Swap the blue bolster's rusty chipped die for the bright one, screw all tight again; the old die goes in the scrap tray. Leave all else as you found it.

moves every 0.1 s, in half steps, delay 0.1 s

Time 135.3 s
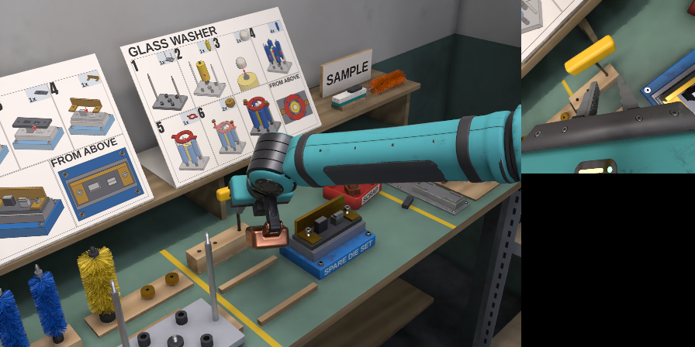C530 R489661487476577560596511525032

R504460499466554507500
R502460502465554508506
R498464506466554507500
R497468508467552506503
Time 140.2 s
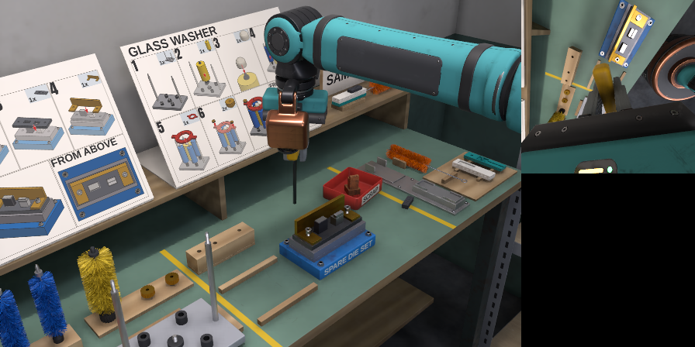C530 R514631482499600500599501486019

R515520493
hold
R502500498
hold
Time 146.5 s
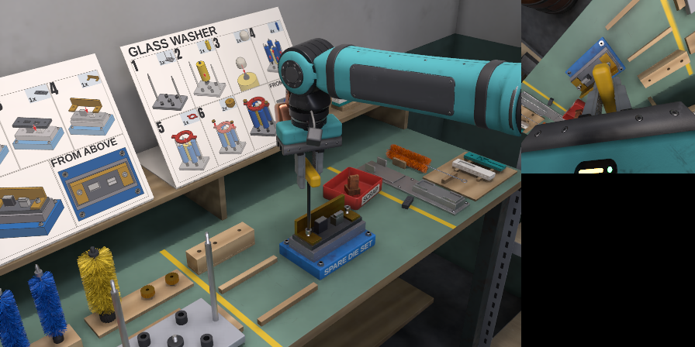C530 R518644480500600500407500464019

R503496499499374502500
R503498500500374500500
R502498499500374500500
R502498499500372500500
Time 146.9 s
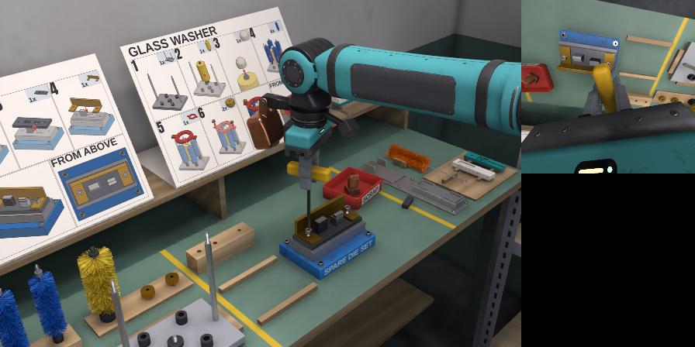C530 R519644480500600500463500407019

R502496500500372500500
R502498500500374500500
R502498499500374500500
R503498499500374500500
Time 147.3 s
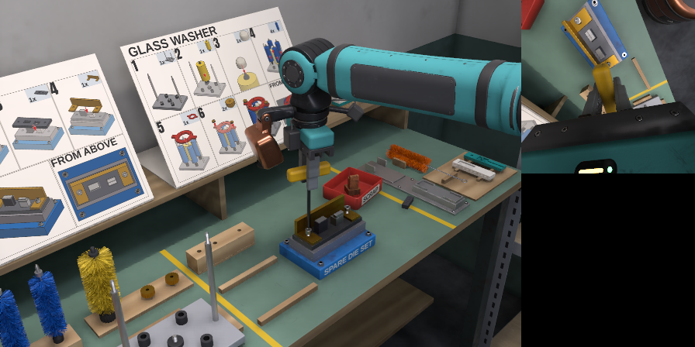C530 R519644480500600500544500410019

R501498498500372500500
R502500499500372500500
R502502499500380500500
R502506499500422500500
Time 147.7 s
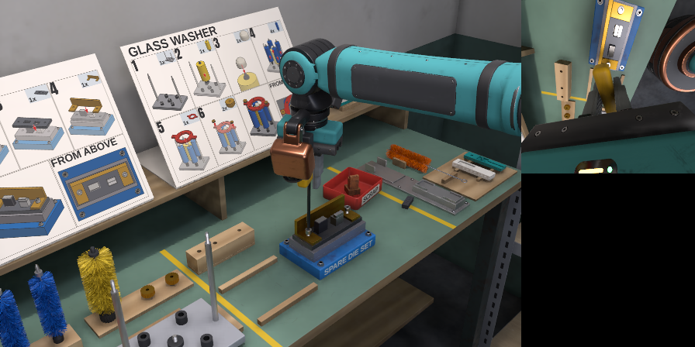C530 R519644480499600500596501471019

R502508500500470498500
hold
hold
hold
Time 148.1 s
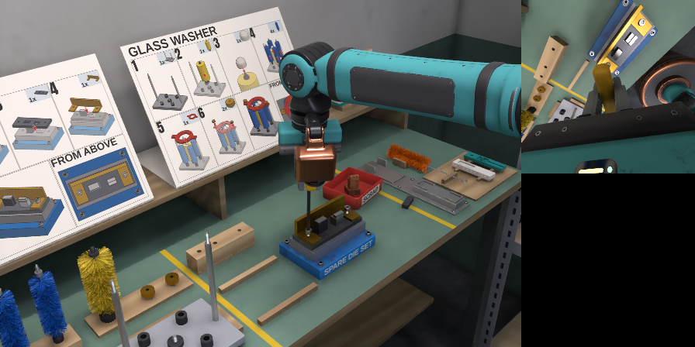C530 R518646480500600500600500503019

R502498498502546500500
R502498498502590500500
R502498498500622500500
R502498500500626500500
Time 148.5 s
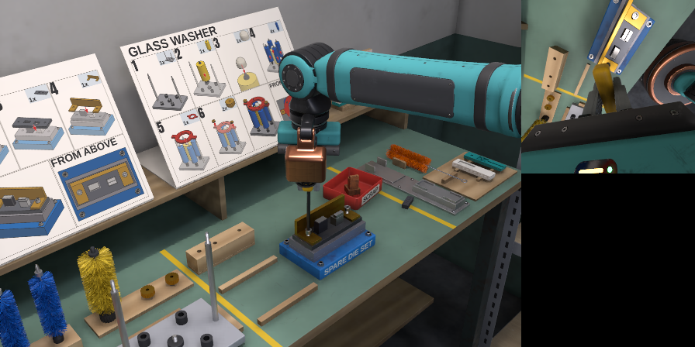C530 R518646480500600500599500487019

R502498499500626500500
R502498499500626500500
R501498499501626499500
R501498498500626500500
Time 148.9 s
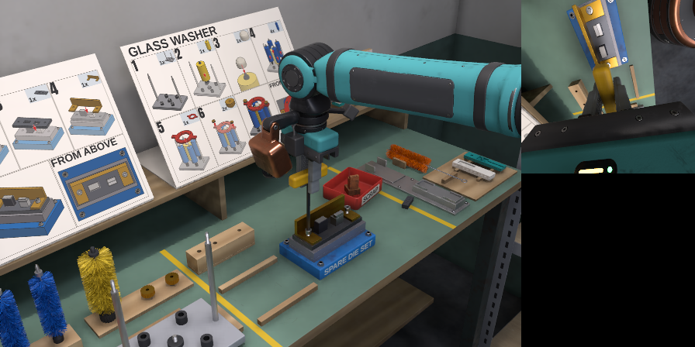C530 R518646480500600500559500419019

R503498499500626500500
R502498498500628500500
R502498498500628500500
R501498498499626498500
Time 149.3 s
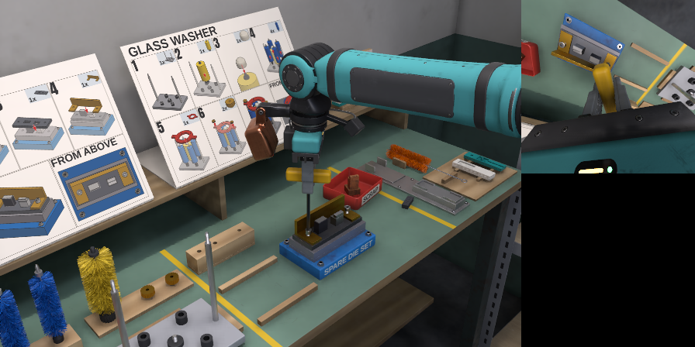C530 R518646480499600500471500404019

R502498499500626500500
R502498499500626500500
R501498498500626500500
R501498498501626498500
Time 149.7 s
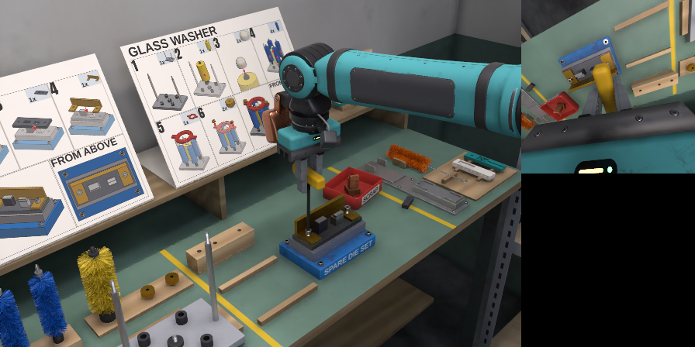C530 R518646480499600500415500447019

R500498498500626500500
R502498498500628500500
R502498500498628500500
R502498499498626501500
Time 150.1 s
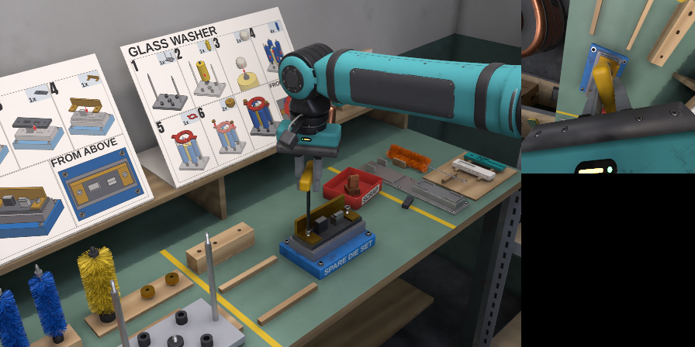C530 R518646480500600501406500535019

R502498499498626501500
R501498499500626500500
R501498498500626500500
R501498498498626499500
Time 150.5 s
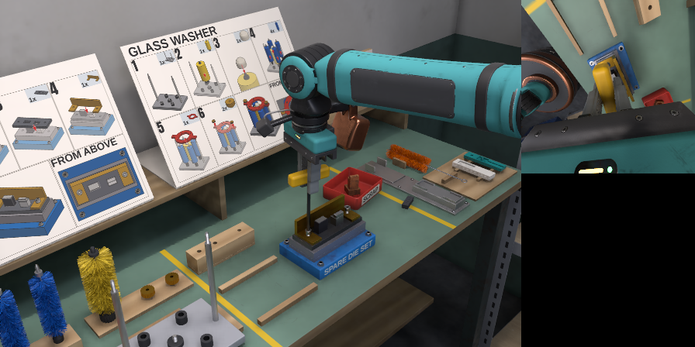C530 R518646480500600501462499593019

R502498500500628500500
R502496500500620500500
R502490500500580500500
R503482501500526500500
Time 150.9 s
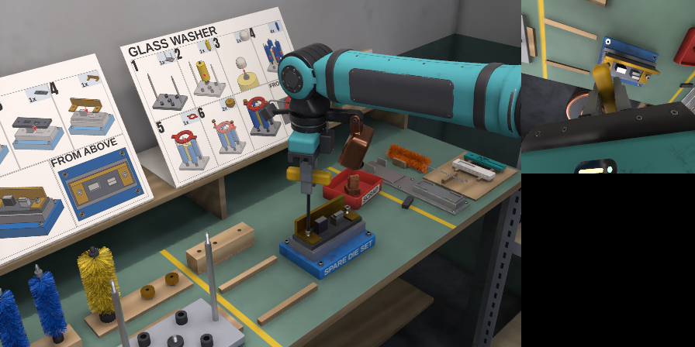C530 R518646480500600500541500591019

R503482501501460502500
R502490499501410502500
R501496497500382500500
R501498497500374500500
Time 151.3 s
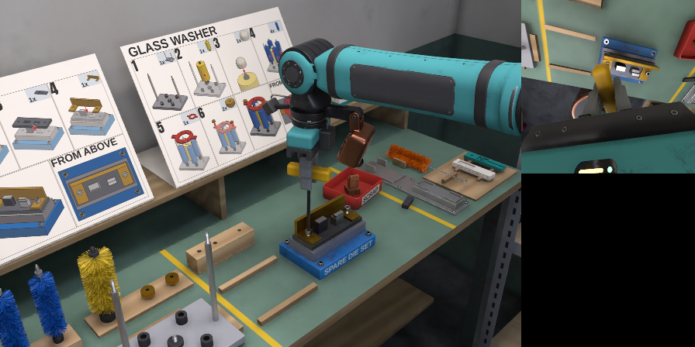C530 R519644481500600500531500595019

R502496500500372500500
R502496498500372500500
R501496498502374501500
R501498498502374501500
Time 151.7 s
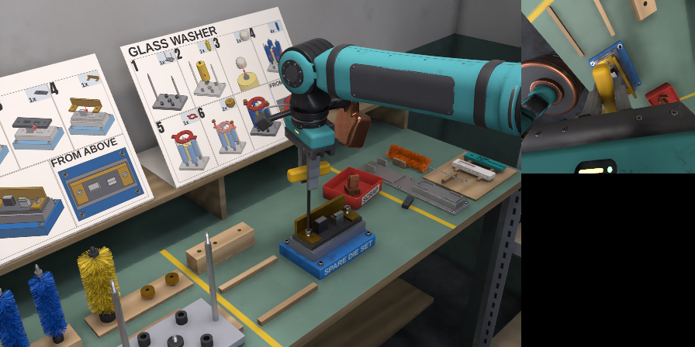C530 R519644481500600500451500587019

R501498498500372500500
R502498499500372500500
R502498499500374500500
R501496498500374502500
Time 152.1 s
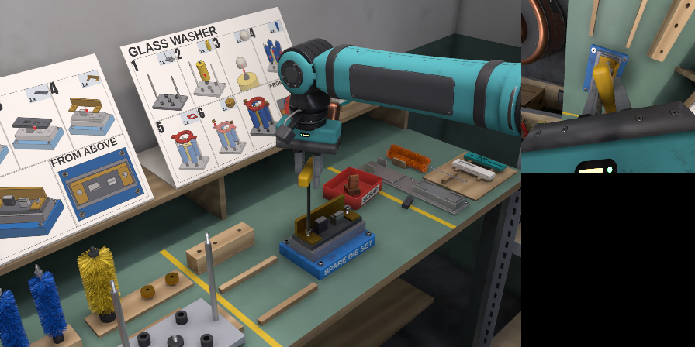C530 R518644480500600500403500523019

R502496498500372502500
R502496498500372500500
R503498499500372500500
R501498498500374500500
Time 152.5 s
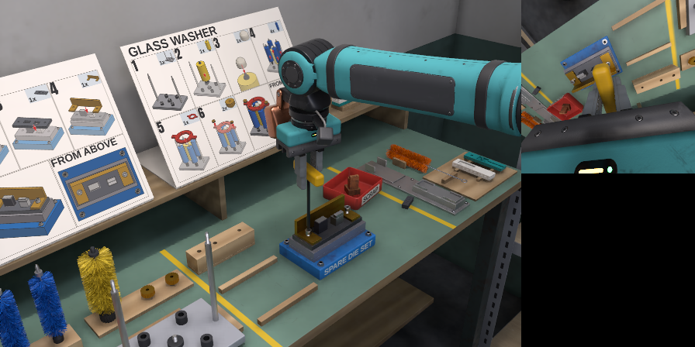C530 R518644480500600500417500444019

R503498497499374501500
R503496498500374500500
R504496499500372500500
R502496500500372500500
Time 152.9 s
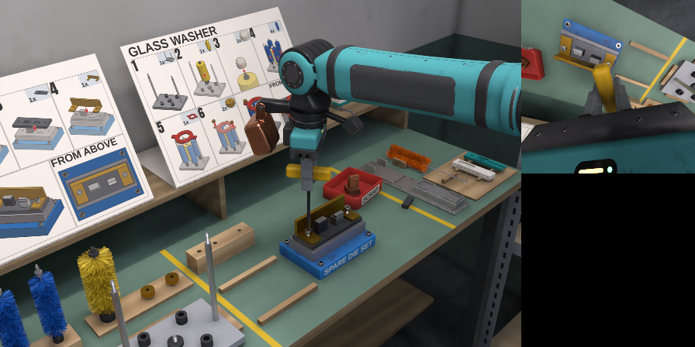C530 R518644480500600500484500401019

R502498500500372500500
R502498501500374500500
R503498499500374500500
R501500498500374500500
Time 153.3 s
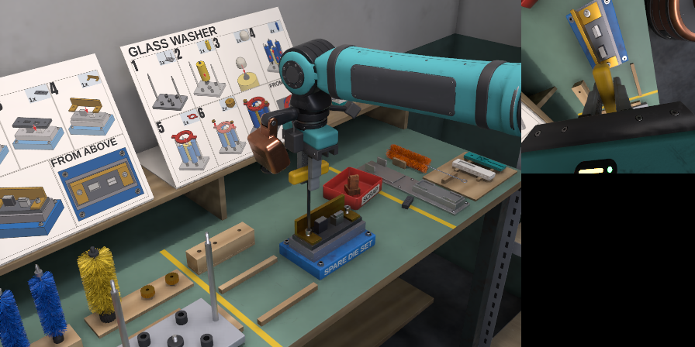C530 R519644480500600500562501421019

R502500499500372500500
R502502499500380500500
R502504499499422498500
R502508500500470498500
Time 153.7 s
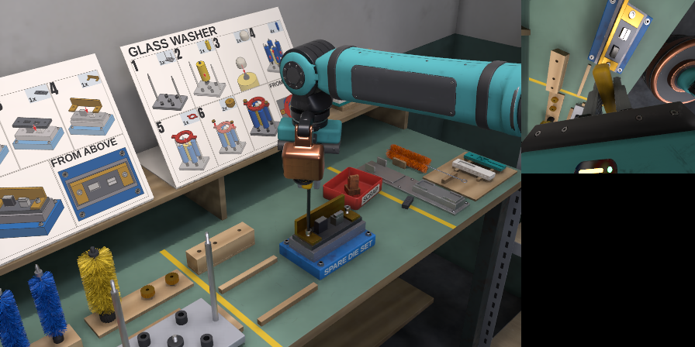C530 R519645480499600500600501491019

hold
R502504500
hold
hold
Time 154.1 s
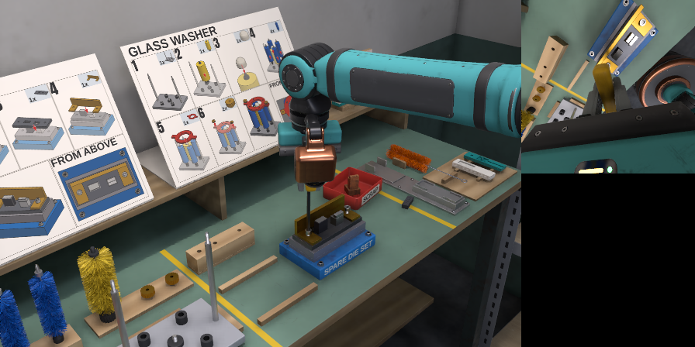C530 R518646480500600500600500504019

hold
R502498498500546500500
R502498498500592500500
R502498498500622500500
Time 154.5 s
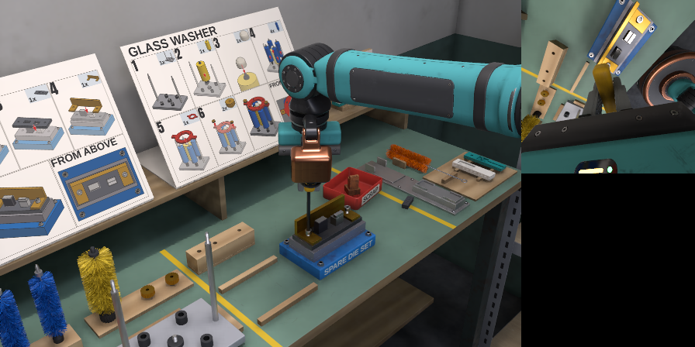C530 R518646480500600500599500488019

R502498498500624500500
R502498499500626500500
R502498499500626500500
R501498499500626500500
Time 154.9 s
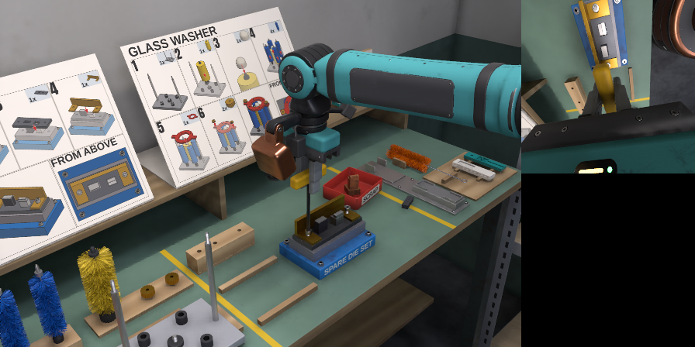C530 R518646480500600500559500420019

R501498498501626498500
R503498499501628498500
R502498498500628500500
R502498498500626500500
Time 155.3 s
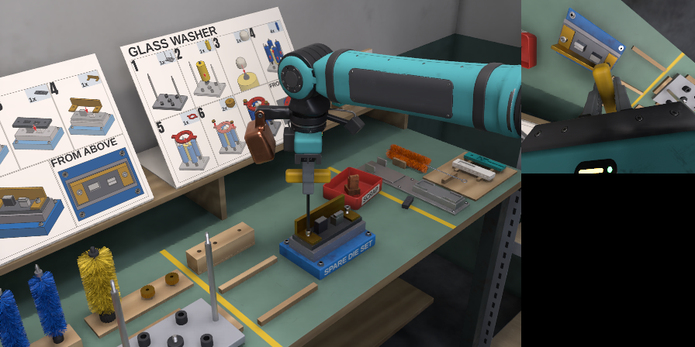C530 R518647480500600500482500402019

R501498498500626500500
R502498499499626498500
R502498499500626500500
R501498498500626500500
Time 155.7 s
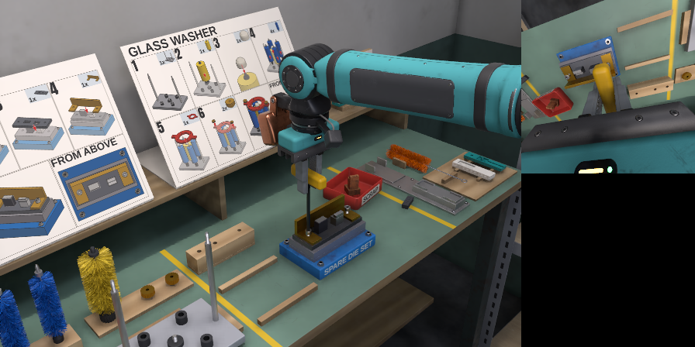C530 R518647480500600500416500446019

R501498498501626498500
R501498498500628500500
R502498498500628500500
R502498500500626500500
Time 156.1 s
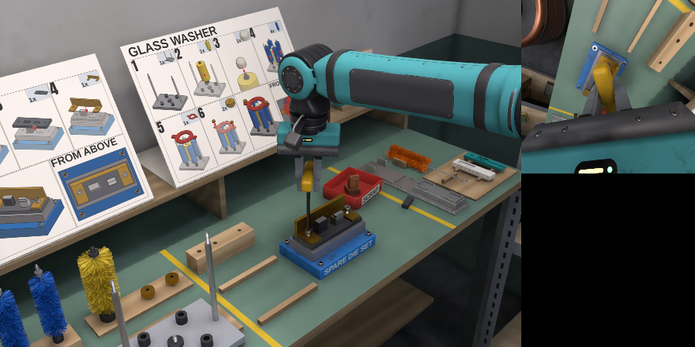C530 R518647480500600500403500525019

R502498499498626501500
R502498499498626501500
R501498499500626500500
R501498498500626500500
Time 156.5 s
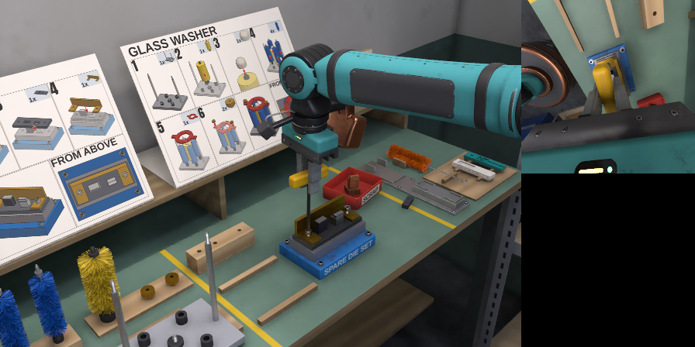C530 R518647480500600500452500588019

R500498500498626499500
R502498500500628500500
R502496500500620500500
R502490500500580502500
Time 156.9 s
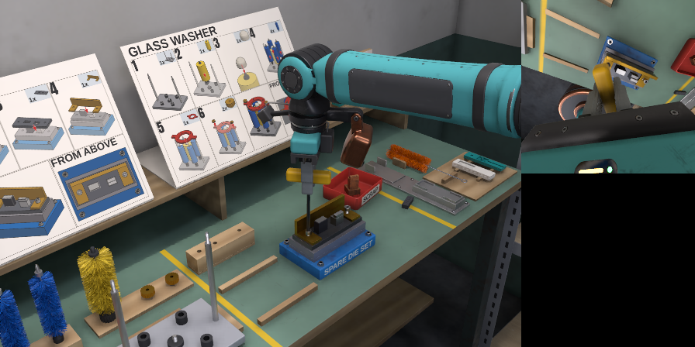C530 R518647480501600500532500595019

R502482499501526502500
R502482499501460502500
R502490499501410502500
R502496499500380500500
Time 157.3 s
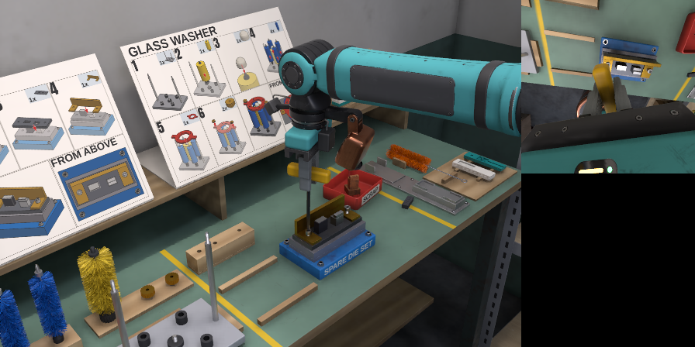C530 R518645480500600500546500589019

R502498499500374500500
R502496498500374500500
R502496498502374500500
R501496498502372501500
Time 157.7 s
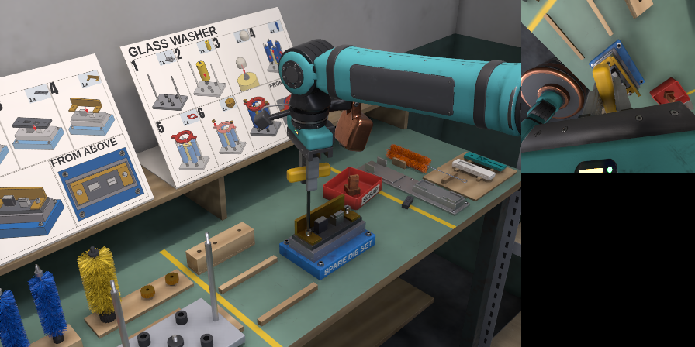C530 R518645481500600499460500592019

R501498498502372501500
R501498498500372500500
R502498499500374500500
R502496499500374500500
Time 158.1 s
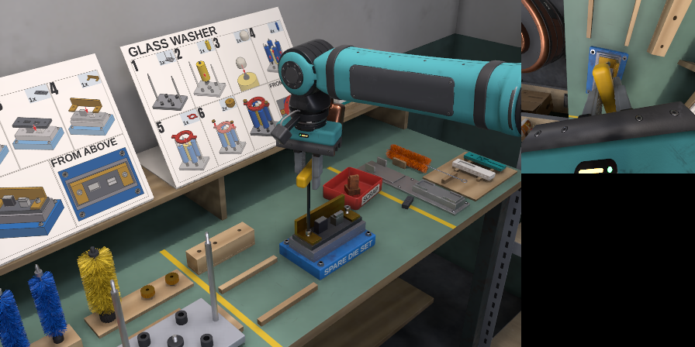C530 R518645480500600500405500532019

R501496498500374502500
R502496498500372502500
R502498498500372500500
R503498499500372500500
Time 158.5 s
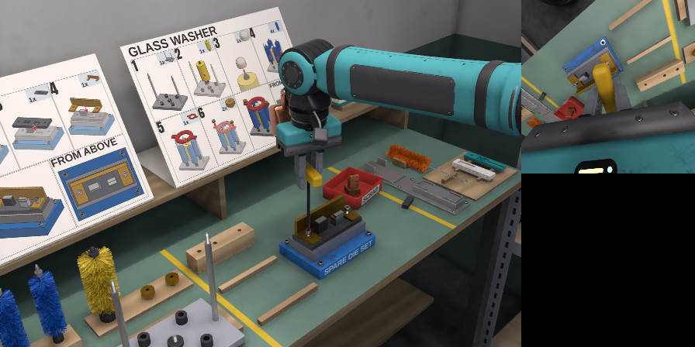C530 R518645480500600500412500453019

R503498499500374500500
R503496497499374501500
R502496499500374500500
R502498499500372500500
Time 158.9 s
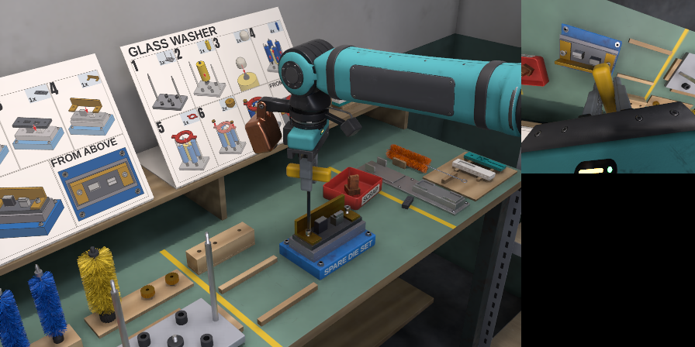C530 R518645480500600500475500403019

R502498500500372500500
R502498498500372500500
R502498499500374500500
R503498499500374500500
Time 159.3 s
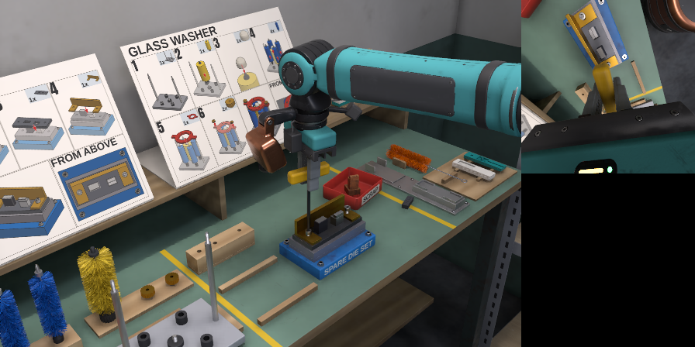C530 R518645480500600500545500411019

R503498500500372500500
R503498500500372500500
R502500499500380500500
R502506499500422500500
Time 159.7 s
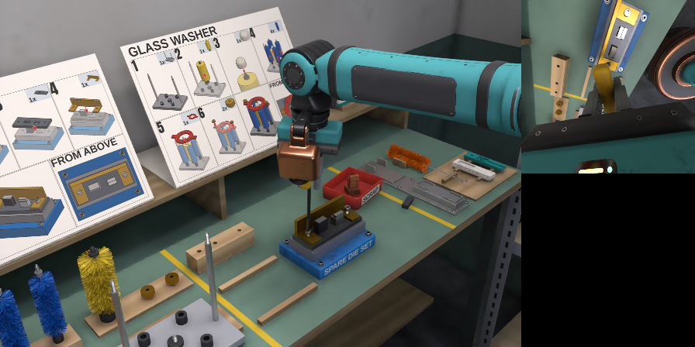C530 R519645480500600500598501482019

R500510500500470500500
hold
R502504500
hold
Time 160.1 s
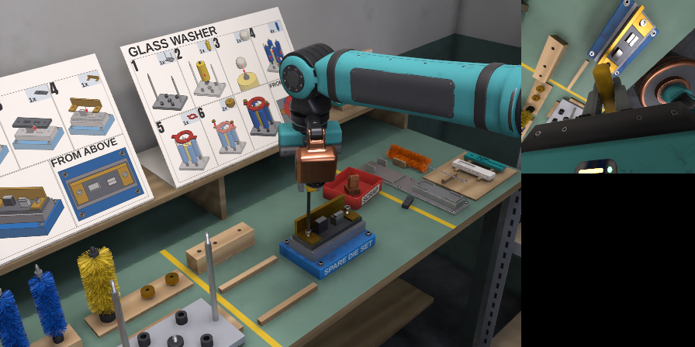C530 R519647480500600500600500505019

hold
hold
R500498498500546498500
R500498498500592498500
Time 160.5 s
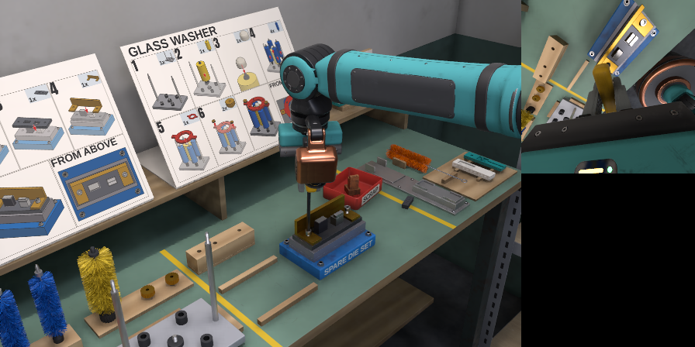C530 R519647480499600500600501505019

R502498498500622498500
R502498500500624500500
R504498498501626502500
R502498499500626500500
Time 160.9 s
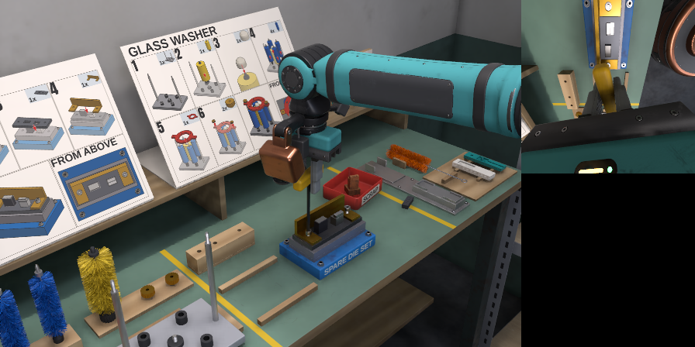C530 R518647480500600499575500434019

R501498499500626500500
R501498498500626500500
R503498499500628500500
R502498498502628500500
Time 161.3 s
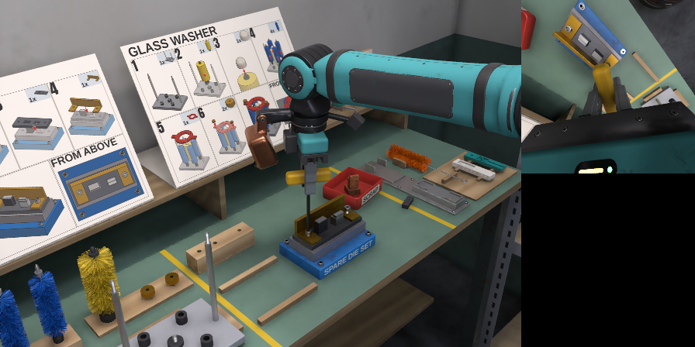C530 R518647480500600500503500400019

R502498498500626500500
R501498498499626498500
R502498499499626498500
R502498499499626498500
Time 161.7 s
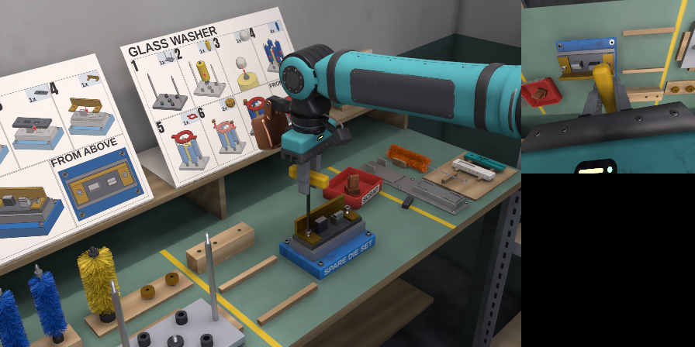C530 R518647480499600500437500423019

R501498498500626500500
R501498498500626500500
R501498498500628500500
R502498498500628500500
